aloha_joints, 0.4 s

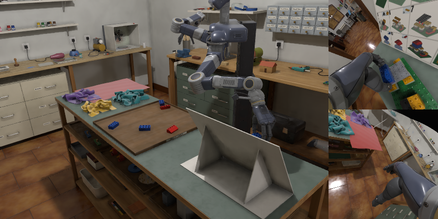R joints 16 112 76 100 -79 -115 -110, 302 -498 311, 0 0 -100, 100 0 0, 96, tips 15 -12 123, 21 106 124, 4 106 125, -13 107 122, -28 104 102. L joints 72 70 76 75 -47 -66 -33, -86 746 102, 1 -1 -100, 38 -92 1, 58, tips 15 -7 125, 24 -79 125, 7 -79 125, -10 -42 56, -22 -42 51. Torso joints 614. Base. Camera 171 1853 707, 14 -91 -39, -99 -13 -5
[1.248, 1.216, 1.329, 1.307, -0.828, -1.150, -0.569, 0.60, 0.015, -0.007, 0.125, 0.024, -0.079, 0.125, 0.007, -0.079, 0.125, -0.010, -0.042, 0.056, -0.022, -0.042, 0.051, 0.275, 1.950, 1.329, 1.754, -1.383, -2.011, -1.922, 1.00, 0.015, -0.012, 0.123, 0.021, 0.106, 0.124, 0.004, 0.106, 0.125, -0.013, 0.107, 0.122, -0.028, 0.104, 0.102, 0.614, 0.000, 0.000, 0.000]

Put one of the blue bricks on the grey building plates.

[1.244, 1.189, 1.342, 1.300, -0.802, -1.121, -0.572, 0.45, 0.017, -0.036, 0.121, 0.022, -0.064, 0.123, 0.006, -0.064, 0.121, -0.010, -0.041, 0.057, -0.022, -0.042, 0.051, 0.275, 1.950, 1.329, 1.754, -1.383, -2.012, -1.922, 1.00, 0.015, -0.012, 0.123, 0.021, 0.106, 0.124, 0.004, 0.106, 0.125, -0.013, 0.107, 0.122, -0.028, 0.104, 0.102, 0.614, 0.000, 0.000, 0.000]
